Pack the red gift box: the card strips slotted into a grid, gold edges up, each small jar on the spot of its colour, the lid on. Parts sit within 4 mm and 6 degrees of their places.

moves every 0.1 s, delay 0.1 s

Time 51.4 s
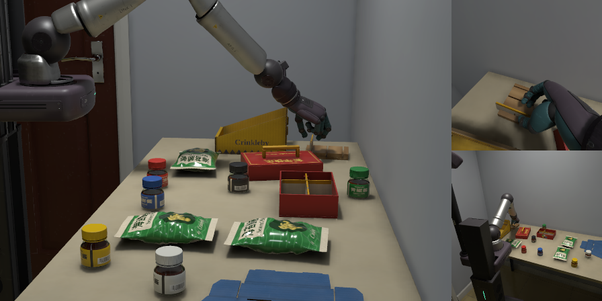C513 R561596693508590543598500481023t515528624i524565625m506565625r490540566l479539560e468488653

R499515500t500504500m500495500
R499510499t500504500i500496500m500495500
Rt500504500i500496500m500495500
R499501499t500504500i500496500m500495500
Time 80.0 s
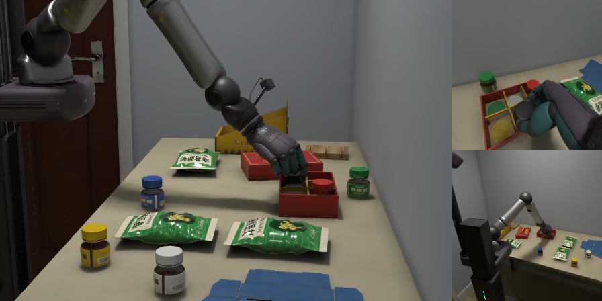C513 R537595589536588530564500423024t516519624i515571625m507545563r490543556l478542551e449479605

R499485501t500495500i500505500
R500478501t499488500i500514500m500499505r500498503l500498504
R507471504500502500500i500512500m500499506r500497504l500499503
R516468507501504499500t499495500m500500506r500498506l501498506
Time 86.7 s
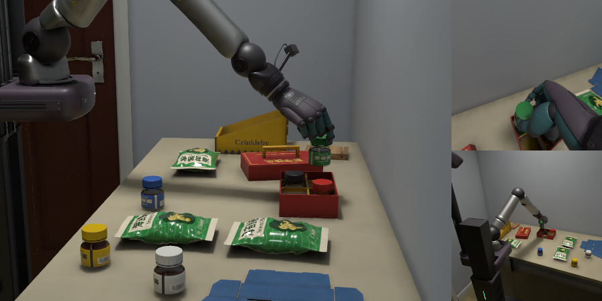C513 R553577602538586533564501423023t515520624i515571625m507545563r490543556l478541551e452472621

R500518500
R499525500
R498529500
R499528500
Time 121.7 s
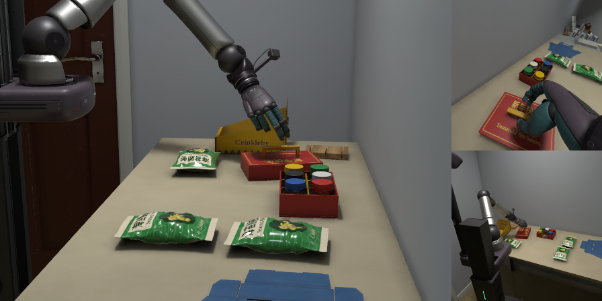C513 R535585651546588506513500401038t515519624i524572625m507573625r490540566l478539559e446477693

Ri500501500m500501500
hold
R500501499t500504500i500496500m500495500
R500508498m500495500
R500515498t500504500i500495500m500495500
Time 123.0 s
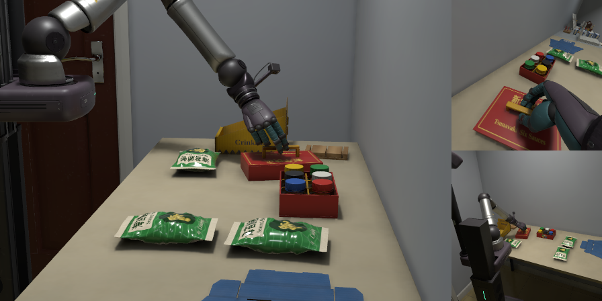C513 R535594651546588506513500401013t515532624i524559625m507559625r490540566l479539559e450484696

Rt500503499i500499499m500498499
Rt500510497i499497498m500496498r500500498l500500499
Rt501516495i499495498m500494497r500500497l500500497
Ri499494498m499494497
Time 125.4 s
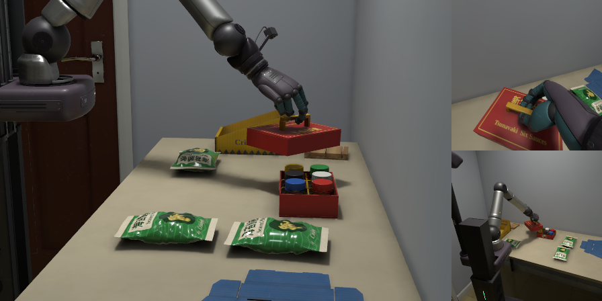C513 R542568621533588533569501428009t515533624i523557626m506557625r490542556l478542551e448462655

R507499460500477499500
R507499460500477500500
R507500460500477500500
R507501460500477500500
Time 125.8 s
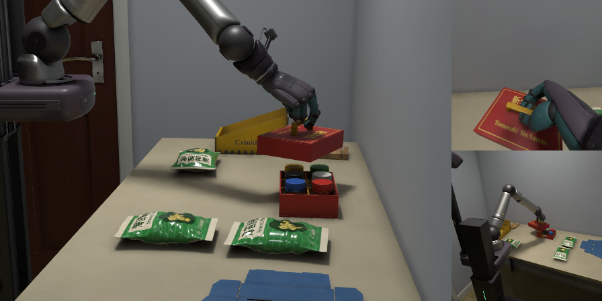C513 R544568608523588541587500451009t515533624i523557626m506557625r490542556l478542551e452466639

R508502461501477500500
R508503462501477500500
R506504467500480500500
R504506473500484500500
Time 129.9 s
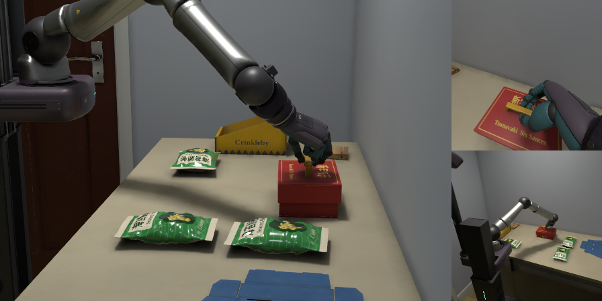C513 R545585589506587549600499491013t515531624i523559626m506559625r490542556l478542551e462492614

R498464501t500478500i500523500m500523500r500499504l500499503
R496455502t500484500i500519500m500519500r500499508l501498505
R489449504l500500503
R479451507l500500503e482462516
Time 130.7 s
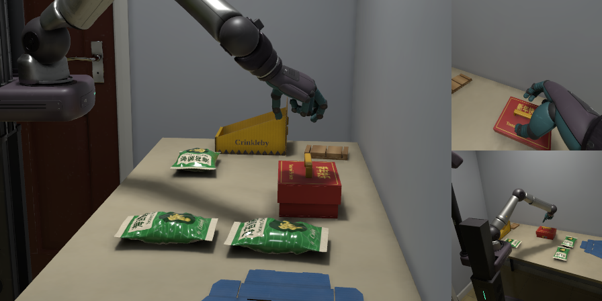C513 R535561592506587548600499490059t515510624i523584626m506584625r490540565l478540558e452471622

hold
R494500502
Rl500499501
hold
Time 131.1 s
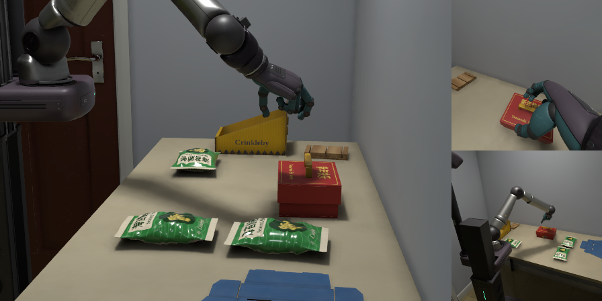C513 R531561594506587548600498490059t515510624i523584626m506584625r490540566l479540559e450469623

hold
hold
hold
hold
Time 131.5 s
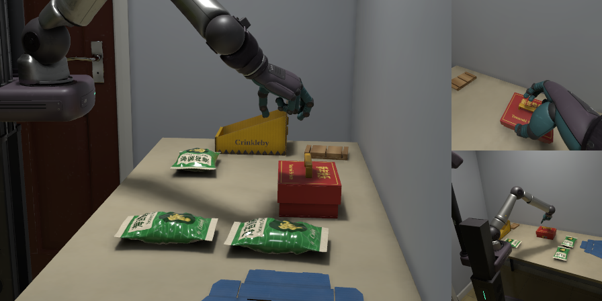C513 R531561594506587548600499490059t515510624i523584626m506584625r490540566l478539559e450469623

hold
hold
hold
hold
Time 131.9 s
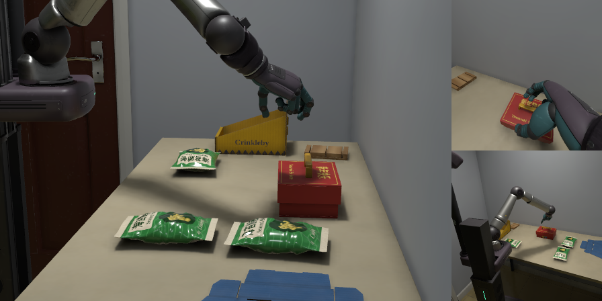C513 R531561594506587548600499490059t515510624i523584626m506584625r490540566l478539559e450469623

done
